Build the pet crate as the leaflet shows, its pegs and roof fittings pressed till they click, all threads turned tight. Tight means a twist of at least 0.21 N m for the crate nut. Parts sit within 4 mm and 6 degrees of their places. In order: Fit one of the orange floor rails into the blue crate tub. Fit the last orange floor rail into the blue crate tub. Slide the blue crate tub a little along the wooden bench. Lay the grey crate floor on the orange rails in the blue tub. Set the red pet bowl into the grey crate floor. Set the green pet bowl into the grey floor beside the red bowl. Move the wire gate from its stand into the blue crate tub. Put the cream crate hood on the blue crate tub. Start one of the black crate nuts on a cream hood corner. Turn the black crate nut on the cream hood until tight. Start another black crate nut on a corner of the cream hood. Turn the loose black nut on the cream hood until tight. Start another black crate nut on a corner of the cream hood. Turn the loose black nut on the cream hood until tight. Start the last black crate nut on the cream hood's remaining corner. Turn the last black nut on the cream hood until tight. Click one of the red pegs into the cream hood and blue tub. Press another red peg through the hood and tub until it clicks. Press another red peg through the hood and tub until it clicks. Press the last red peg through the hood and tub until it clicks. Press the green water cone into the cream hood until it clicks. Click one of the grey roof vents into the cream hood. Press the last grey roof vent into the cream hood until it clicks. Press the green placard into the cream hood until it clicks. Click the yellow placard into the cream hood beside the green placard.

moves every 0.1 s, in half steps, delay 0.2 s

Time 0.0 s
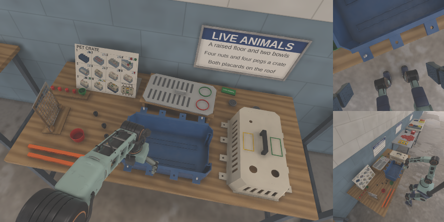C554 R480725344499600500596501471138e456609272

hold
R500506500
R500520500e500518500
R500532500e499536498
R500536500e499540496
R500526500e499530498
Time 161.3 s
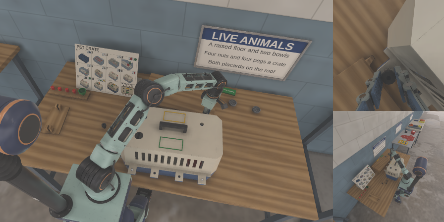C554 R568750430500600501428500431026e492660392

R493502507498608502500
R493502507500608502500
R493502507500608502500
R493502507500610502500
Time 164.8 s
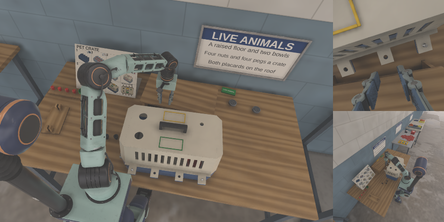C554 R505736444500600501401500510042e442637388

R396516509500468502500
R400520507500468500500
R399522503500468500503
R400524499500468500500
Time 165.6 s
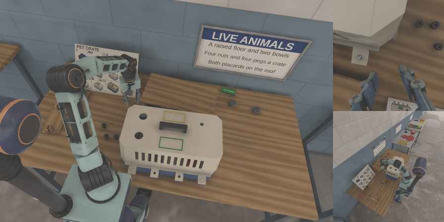C554 R460745445500600501408500462045e425630376

R406540475500468500500
R409544472500468502500
R413544470500468502500
R421542472500472500500
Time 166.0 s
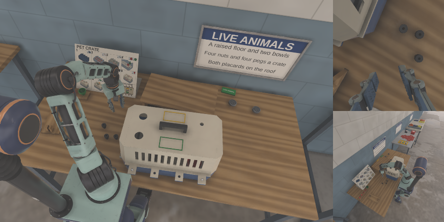C554 R439754440500600501420500440045e419630373

R430536475500476500500
R447528479500482502500
R467518486500488502500
R487508494
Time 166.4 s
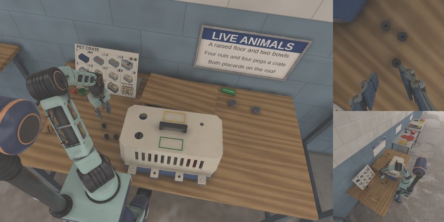C554 R422763434500600501434501425045e414631371

hold
hold
hold
R500518502498500500500
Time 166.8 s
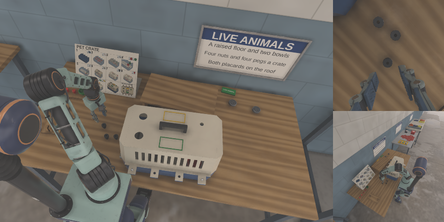C554 R420765433499600501437500423045e413632371

R500540502
R502560502
R502566500500502500500
R502562500
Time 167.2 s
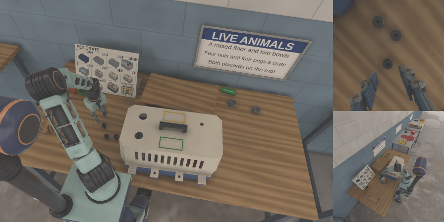C554 R420771433499600500437500423045e412636377

R500554502
R500540500500500500500
R500528500
R500512500
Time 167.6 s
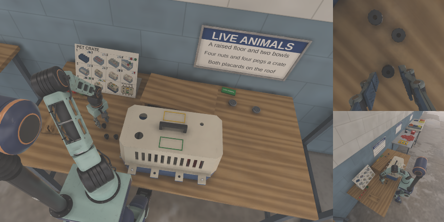C554 R420784433500600500436500423045e411642384

hold
R500500500
hold
R500500500500500500471
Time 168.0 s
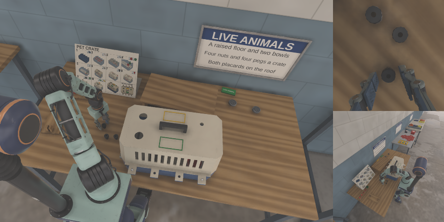C554 R420786433500600500436500423045e411643385

hold
hold
hold
hold
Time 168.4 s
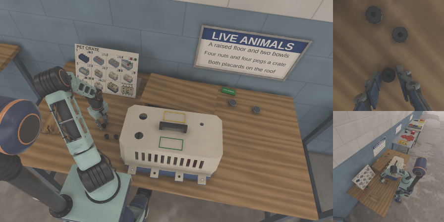C554 R420786433500600500436500423027e411643385

hold
hold
hold
R500474500500496500500
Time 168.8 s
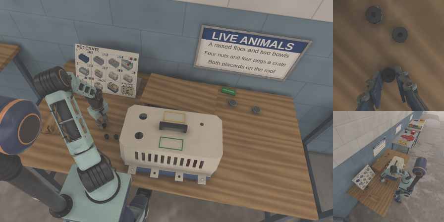C554 R420786433500600500436500423026e411643385

R504446501500490500500
R515422505500480500500
R524408510500470500500
R535402512500464498500
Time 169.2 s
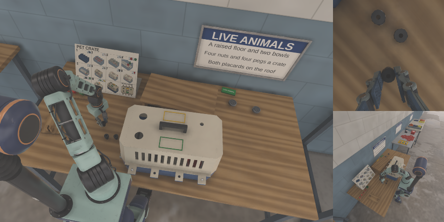C554 R421776434499600500443500418026e413637379

R543400514500462498500
R549402513498464498500
R553406512498464498500
R557410510498464500500
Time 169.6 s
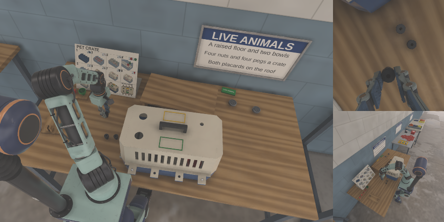C554 R430754437500600500467500406026e423627370

R560410507500462500500
R564416504500464500500
R567420500500464498500
R573422496500464498500
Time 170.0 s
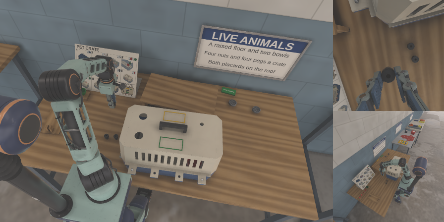C554 R443734438499600500495500400026e433621362

R578424491498464498500
R583432486498464500500
R584438482500464500500
R587442475500462498500
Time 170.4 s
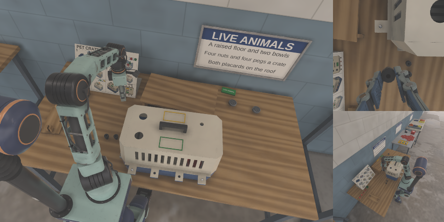C554 R460718436499600500523500403026e440618356

R586450470498464498500
R589456465498464498500
R590460461500464500500
R589464455500464500500
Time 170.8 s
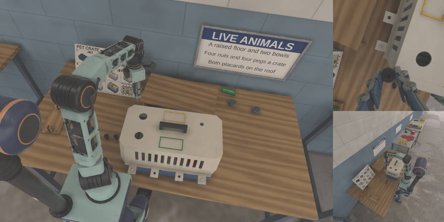C554 R480706430500600500550500413026e446617351

R588468449500462498500
R585472445500462498500
R586478437498462500500
R581484432498464500500
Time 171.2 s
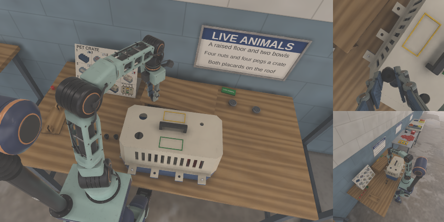C554 R499698419500600501572501431026e450616347

R578486426498464498500
R571488422500464498500
R568494418500462498500
R563500413498462498500
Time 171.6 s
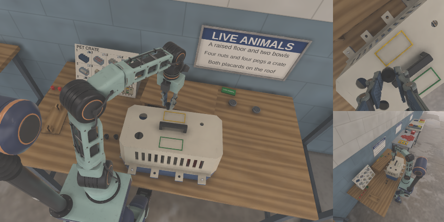C554 R516695403499600501588501453026e453615343

R558502410498462500500
R556508408500462500500
R552514409500464500500
R548520408498464498500
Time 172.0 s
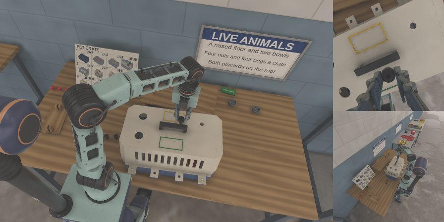C554 R530696383499600501598501480026e455615339

R546526408498462498500
R546534410498462498500
R543544415498464500500
R542558423500462500500e531510533
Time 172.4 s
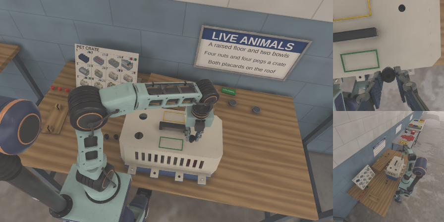C554 R540702363499600501600501508026e458615339

R542570433500462498500
R541580446500462498500
R539586456500462498500
R535590469500464498500
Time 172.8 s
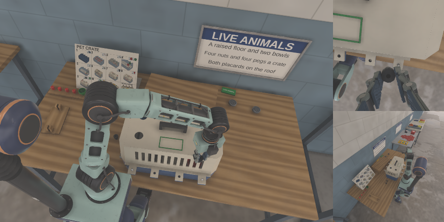C554 R550717347499600501593500536026e467618347

R528582478500468498500
R520564486500476498500
R513542493500484498500
R506520499
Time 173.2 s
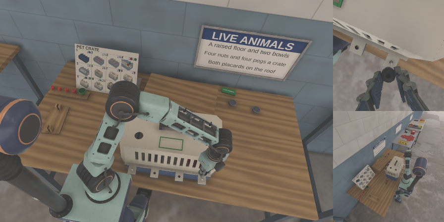C554 R556734342499600501583500556026e479624352

R502504500500498500500
hold
hold
R501522506
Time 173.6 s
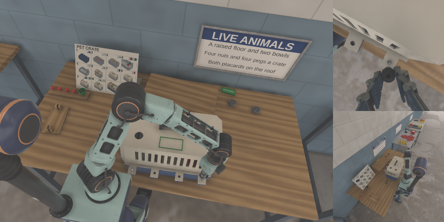C554 R557737341500600500581500559026e481625352

R501542508502500498500
R501544508
R499532504
R500528502
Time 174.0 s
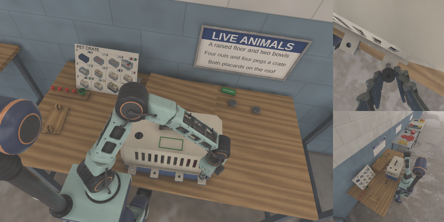C554 R557744342500600501581499559026e484626354

R500524500
R500516502
hold
hold
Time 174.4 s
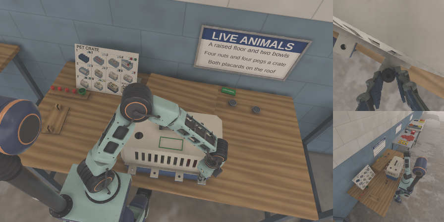C554 R557748342501600501581499559026e486628354

R501504504500542500500e500508520
R501504504500586500500
R501504504500600502500
R501504504502604502500e501518538
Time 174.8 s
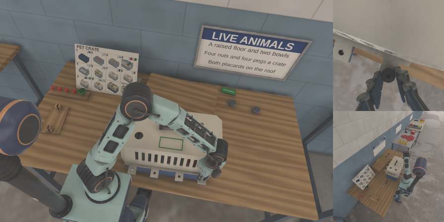C554 R557748342501600501595499532026e486629358

R501504504500604500500
R501504504500602502500
R501504504502604502500
R501504504500602502500e502526544
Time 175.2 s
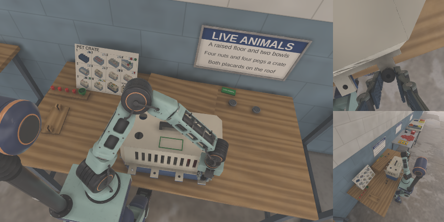C554 R557748342501600501590500455026e485633366

R501504504500604502500
R501504504502604502500
R501504504502604500500e504532542
R501504504502602500500
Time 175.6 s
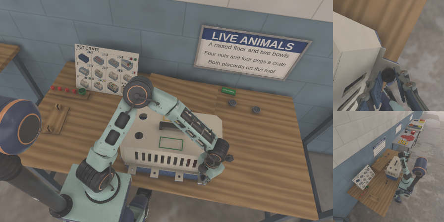C554 R557748342501600500532500405026e486638374

R501504504502604502500
R501504504502604502500e505538538
R501504504502604500500
R501504504500602500500
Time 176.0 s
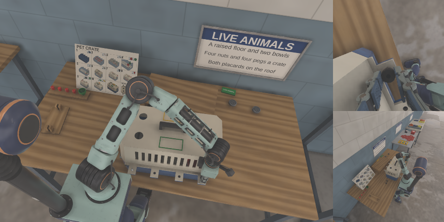C554 R557748342500600501456501410026e486645383

R501504504500602500500e506538533
R500504502502604500500
R500504502500602500500e505540528
R498504502500602500500
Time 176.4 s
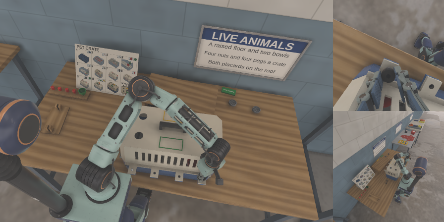C554 R557748342501600501406501467026e487653390

R498504502500604500500e505542526
R498504502500604502500
R498504502500604502500
R498504502500604502500e506540521
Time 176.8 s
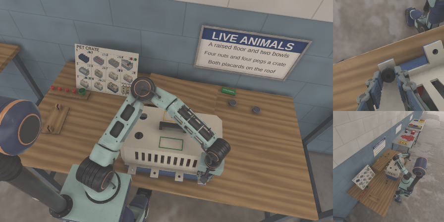C554 R557748342501600501409500542026e489661395

R497504505500604502500
R497504505500604502500
R497504505502606502500e507536513
R497504505502604502500
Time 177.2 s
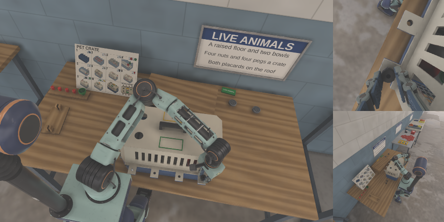C554 R557748342501600500466500594026e490668398

R497504505502604502500e508534511
R497504505502596502500
R497504505502558502500
R497504505502522502500
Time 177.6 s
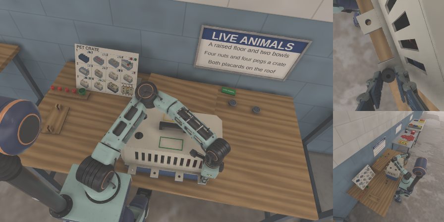C554 R557748342501600500540500592026e491676401

hold
hold
R497504505502456502510e499492496
R497504505502412502500
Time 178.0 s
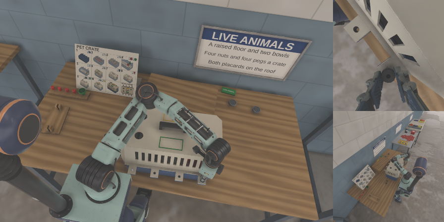C554 R557748342501600500549500587026e491676401

R499502504502398500500e494470491
R500498500500396500500
R500500500500398500500e494468489
R500500500502398500500
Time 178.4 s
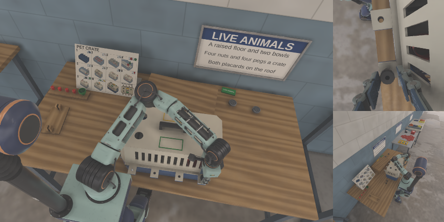C554 R557749343500600501478499598036e490670399

R500500500502398500500e493468487
R500498500500396498500
R500500500500396498500e493468485
R500500500500398500500
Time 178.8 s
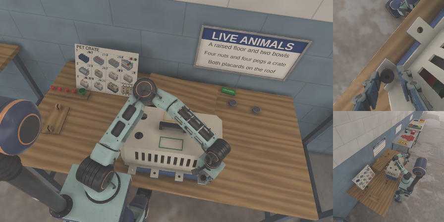C554 R557749343500600501416500553036e489663395

R502500498500398500500e494466481
R500498500500398498500
R500500500500396498500e494462477
R500500500500398500500
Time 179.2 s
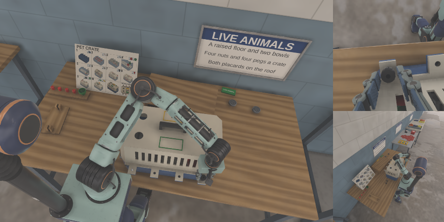C554 R557749343501600501402501478036e488655391

R500500500500398500500e496466470
R500498500500396498500
R500500500500396498500e496466468
R500500500500396500500
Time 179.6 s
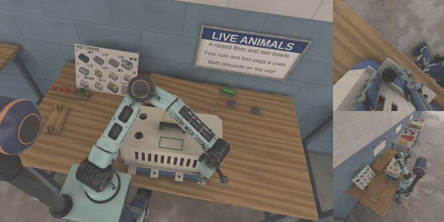C554 R557749343501600501446501416036e486647384

R500500500500398500500
R500498500500398500500e497470464
R500500500500398498500
R502500500500396498500
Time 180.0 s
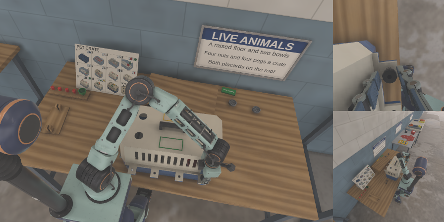C554 R557749343500600501522501402036e486639376

R500498498500398500500e499476464
R500500500498398500500
R500500502500396498500
R502500500500404498481
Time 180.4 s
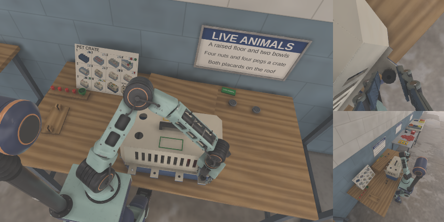C554 R557749343500600501585500447036e486634368

R500500498500448500500
R500500500500498500500e501504506
R500500500500548500500e499512525
R500500500500586500500
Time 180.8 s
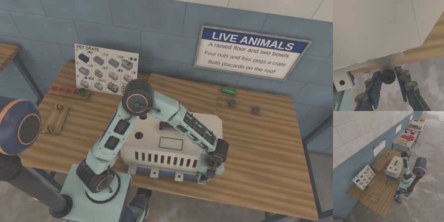C554 R557749343500600501599500485027e486632363

R500500500500600500500
R500500500500602502500e502524542
R498500502500604502500
R498500502500602502500
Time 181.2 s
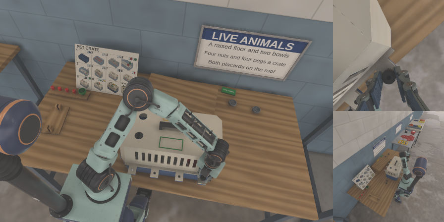C554 R557749342501600501565500424026e486636371

R498500502500602502500e502532540
R498500502500602502500
R496500503502602502500e505534538
R497500505502602502500
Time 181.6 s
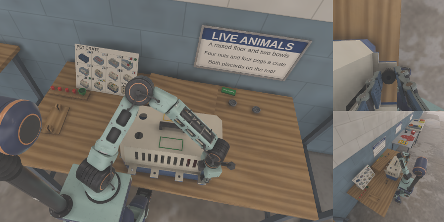C554 R557749342501600500493500400026e486642380

R497500505502602502500
R497500505502602502500e506538531
R497500505502600502500
R497500507502600502500
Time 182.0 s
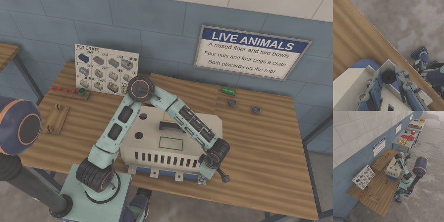C554 R557749342501600500424501434026e487650387

R497500507502602502500e505538526
R497500507502602502500
R499500506502602500500
R499500506502602500500e506536521
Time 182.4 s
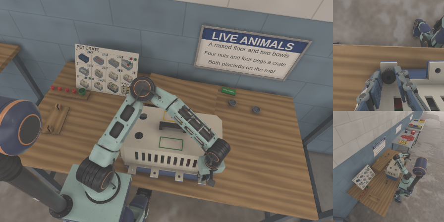C554 R557749342501600500400501506026e488658393

R499500506502602502500
R499500506502600502500e505534517
R499500506502600500500
R499500506502600502500
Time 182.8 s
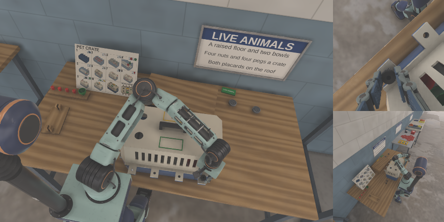C554 R557749342501600500434500575026e489666397

R501500506502602502500e508532511
R501500506500602502500
R501500506502602502500e506530509
R501500504502594500500
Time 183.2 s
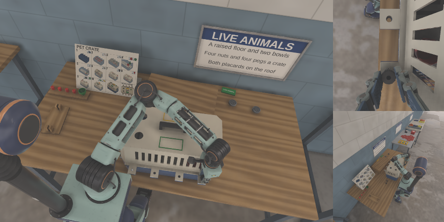C554 R557749342500600500505500600026e491673400

R501500504502558500500
R501500504502522500500
hold
hold
